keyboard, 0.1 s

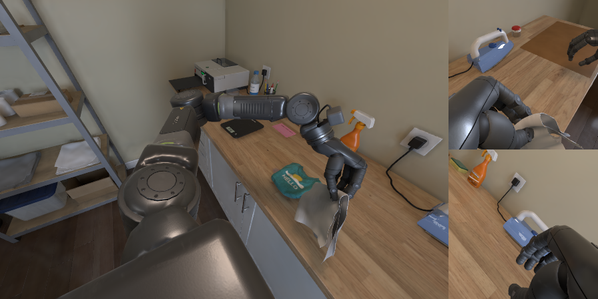R 439 426 -57, 26 91 33, 55 -42 72, 28, tips 15 25 124, 21 68 125, 4 68 125, -13 69 122, -28 71 109. L 266 337 214, -8 81 -58, -99 -3 10, 0, tips 13 -36 124, 23 -51 125, 4 -51 126, -12 -47 122, -28 -49 109. Base. Head 62 42. Camera 1489, 0 67 74, 100 0 0

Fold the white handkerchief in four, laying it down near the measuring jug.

B -3 15 0.1
